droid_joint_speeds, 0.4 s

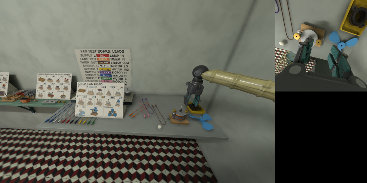R joints 121 61 69 102 106 94 42, 715 -390 173, 0 0 -100, -5 -100 0, 56. Torso joints 481. Base. Camera 142 0 559, 89 1 -46, 1 -100 0

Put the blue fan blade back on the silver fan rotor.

[-0.12, 0.25, -0.05, -0.06, -0.18, -0.06, -0.29, 0.50, 0.002, 0.000, 0.000, 0.000]
